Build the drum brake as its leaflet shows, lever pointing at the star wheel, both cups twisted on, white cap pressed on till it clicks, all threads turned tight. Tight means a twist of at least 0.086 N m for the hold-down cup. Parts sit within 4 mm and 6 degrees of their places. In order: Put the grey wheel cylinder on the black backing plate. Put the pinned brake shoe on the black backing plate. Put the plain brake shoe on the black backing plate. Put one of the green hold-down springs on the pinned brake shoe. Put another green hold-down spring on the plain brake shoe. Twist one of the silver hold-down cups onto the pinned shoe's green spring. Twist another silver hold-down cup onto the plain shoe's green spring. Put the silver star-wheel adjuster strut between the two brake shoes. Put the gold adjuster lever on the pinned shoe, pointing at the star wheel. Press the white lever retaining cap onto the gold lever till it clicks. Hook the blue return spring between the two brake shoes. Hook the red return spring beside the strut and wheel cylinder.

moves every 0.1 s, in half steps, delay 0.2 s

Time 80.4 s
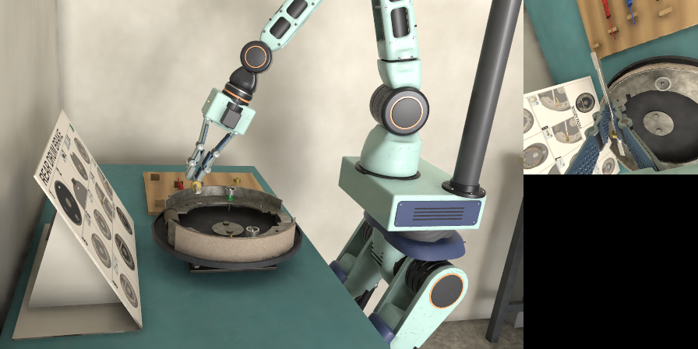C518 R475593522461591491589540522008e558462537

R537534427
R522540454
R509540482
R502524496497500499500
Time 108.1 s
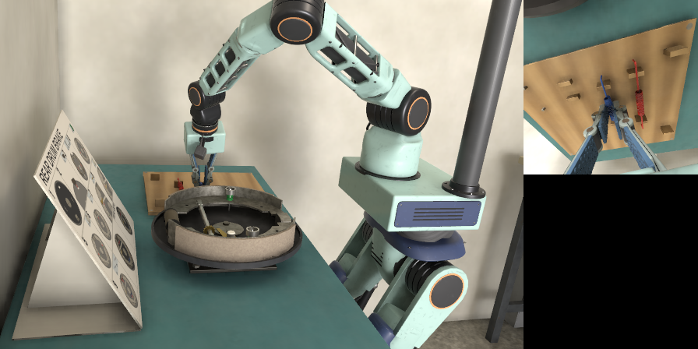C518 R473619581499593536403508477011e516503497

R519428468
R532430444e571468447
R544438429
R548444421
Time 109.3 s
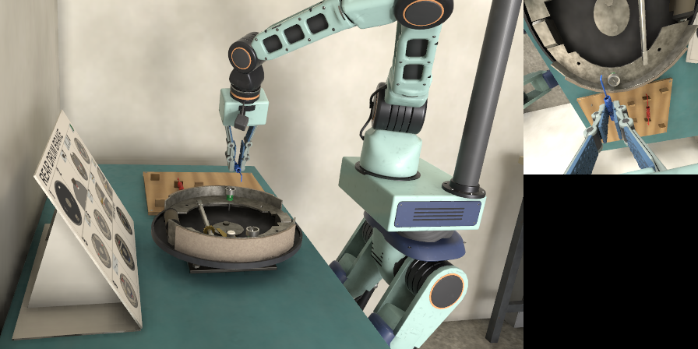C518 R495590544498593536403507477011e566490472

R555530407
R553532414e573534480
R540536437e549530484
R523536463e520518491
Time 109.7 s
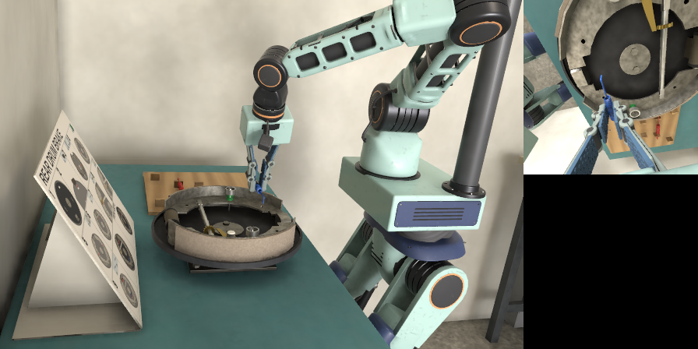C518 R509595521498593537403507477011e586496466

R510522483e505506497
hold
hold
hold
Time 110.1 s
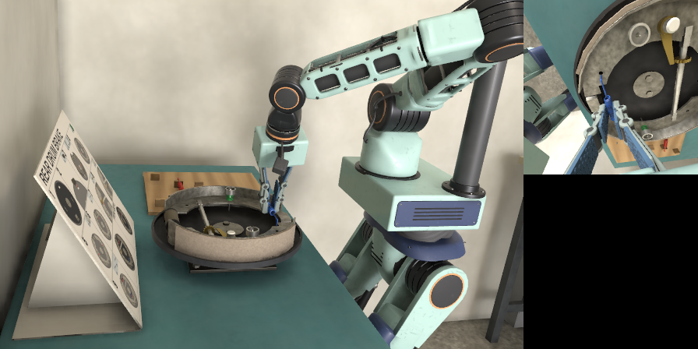C518 R515601512499593537403508477011e593501463

R498504501499500498500
R498508501497500499500
R498510501497500499500
R501508502
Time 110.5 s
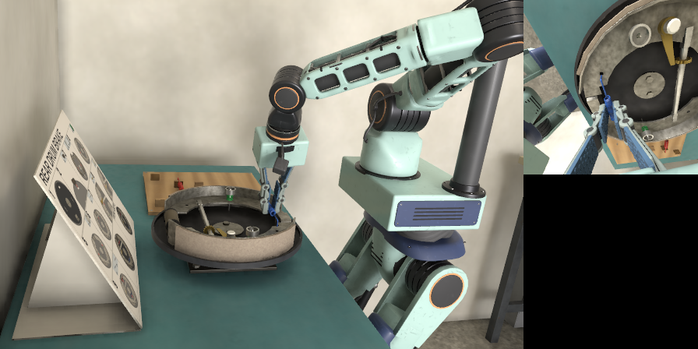C518 R515602512499593536403508477011e592500463

R500510500
R500510500
R500512500
R500514500
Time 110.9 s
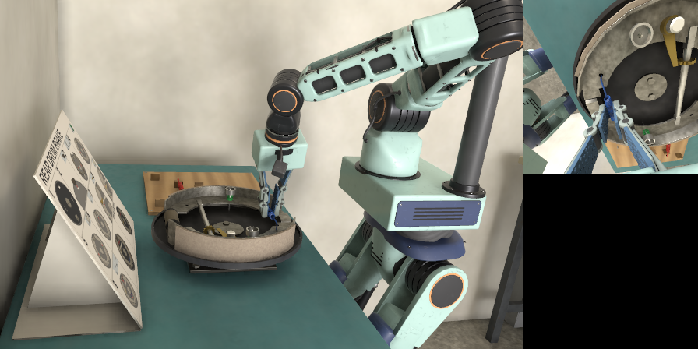C518 R515604512499594535403508477011e591500463

R500512500
R500510500
hold
hold
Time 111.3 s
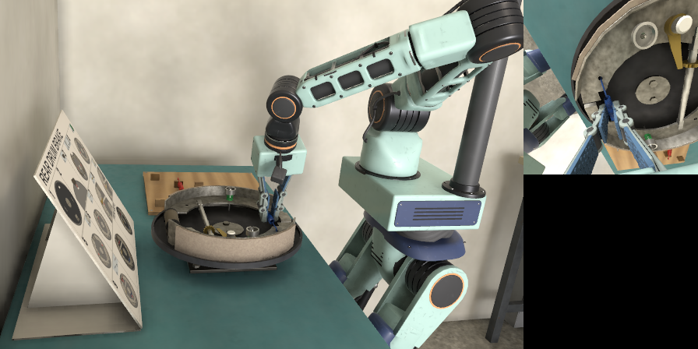C518 R515607512499594535403508477011e590501462

R500502500500500500510
R500502500500500500505
hold
hold
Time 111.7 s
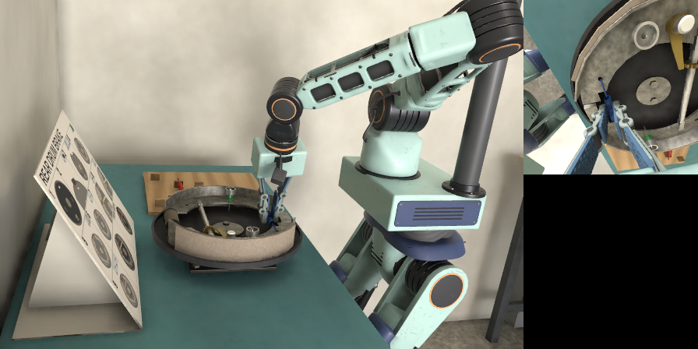C518 R515607512499594535403508477011e590501462

R500500500
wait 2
R501480494
R497460495498500501509
R479454519495500503500
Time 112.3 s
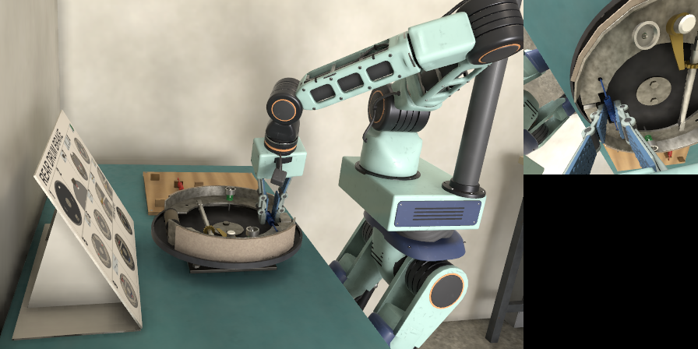C518 R515607512499594535403508477016e589501462

R460460551492500506500
R448468569488498508500
R443472577487498509500
R441476581487498509500e423450550
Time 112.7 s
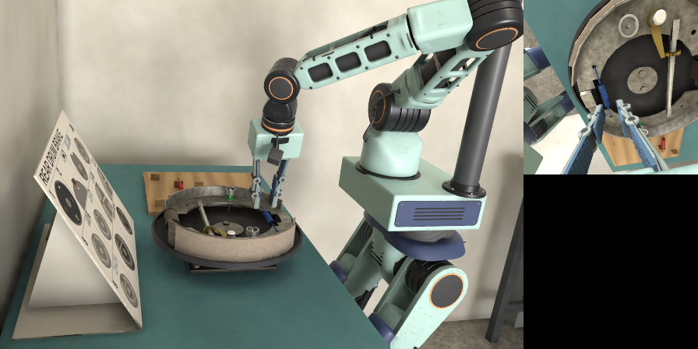C518 R510599516497595531403505477025e587495467

R440480582488498511500
R440488579486500512500
R440496579486500512500
R438506580488498511500
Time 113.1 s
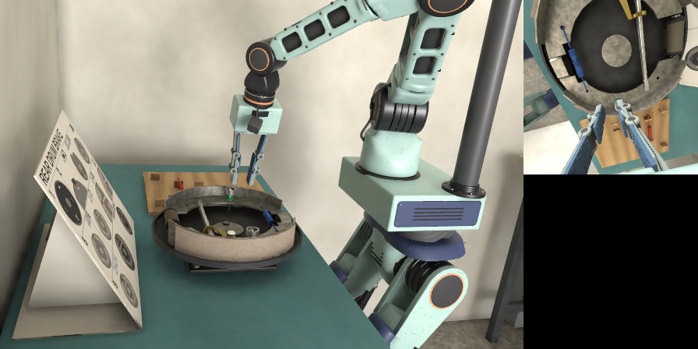C518 R498593533490597521403496475025e570483478

R440516579488498511500
R443528577488498511500e410488585
R444536574488498511500e411502579
R444542571488500511500e413514578
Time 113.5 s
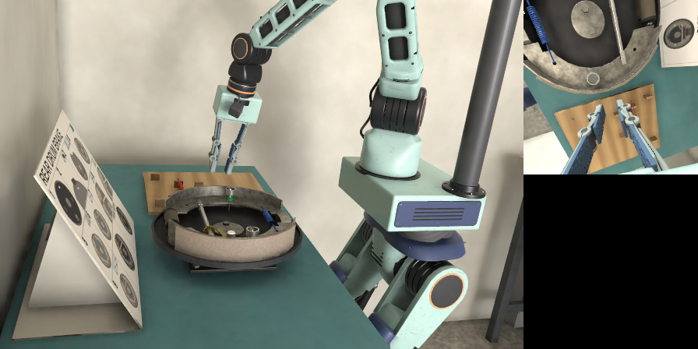C518 R485595551483598510404486476025e551475497

R446546570488500511500e413526578
R448548569488498511500e416534576
R450546565488498511500e424540573
R458538552490498510500
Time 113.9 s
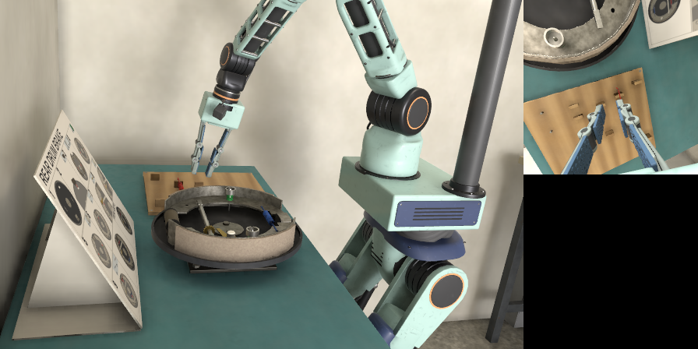C518 R473604567476597501405477477025e531478515

R469528536493500507500
R483516518
hold
hold
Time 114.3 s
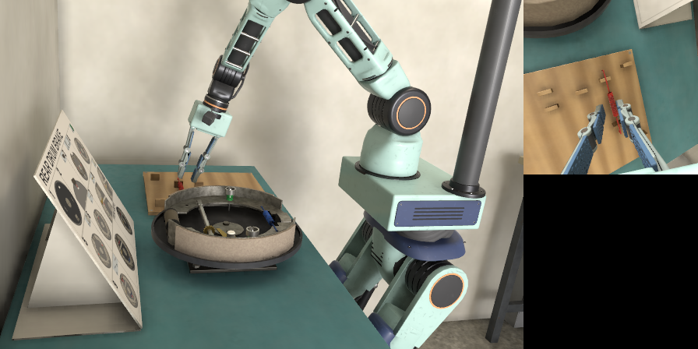C518 R464612579471595493407470478025e518486528

hold
hold
hold
R495516496499498498500
R488532493
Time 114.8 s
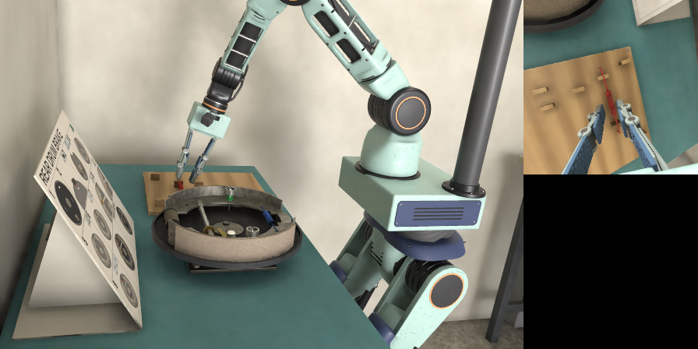C518 R463612580470595493407469479025e517486529

R488534496
R493526497
R496514498
hold
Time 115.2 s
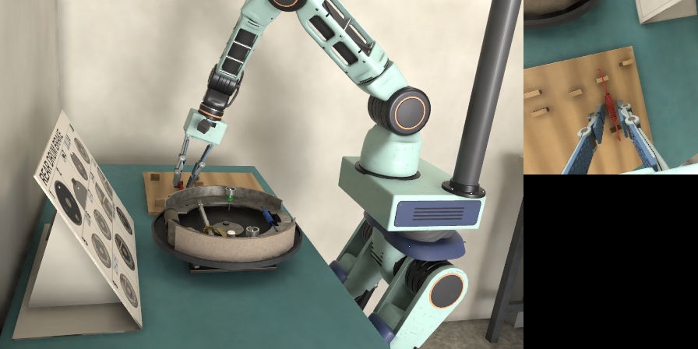C518 R461618579471595493407470478025e514490529

hold
R500498500500502500474
hold
R500500500
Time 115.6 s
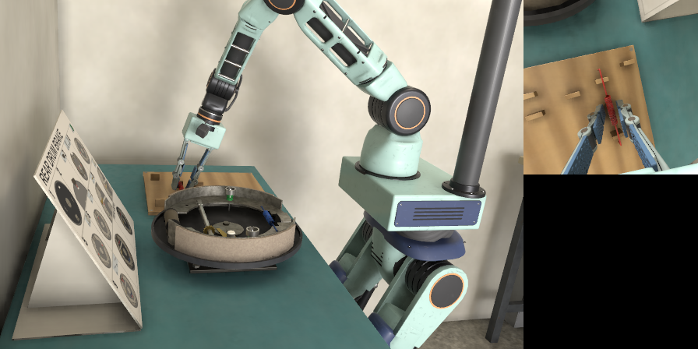C518 R461619579471595493407470478025e513491530

hold
hold
hold
hold
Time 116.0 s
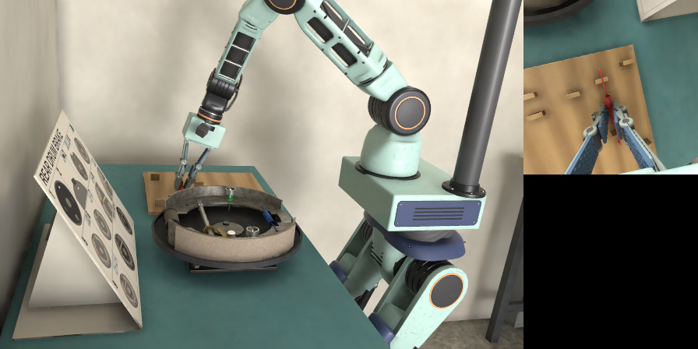C518 R461619579471595493407470479011e513491529

hold
R501474494
R504446481
R510432454e551456458
R514434428
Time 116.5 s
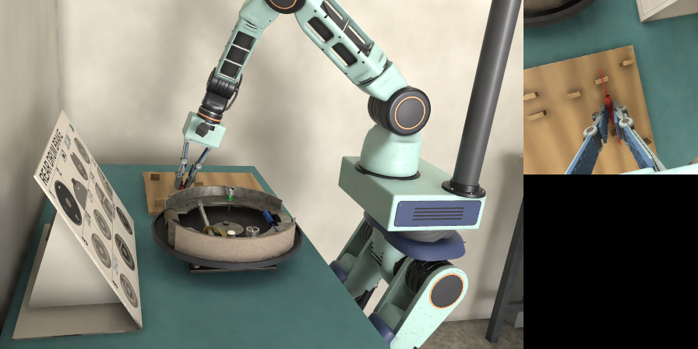C518 R461617578470595493407470479011e514489529

R515436415
R515438412
R518442408
R518448406e580468458
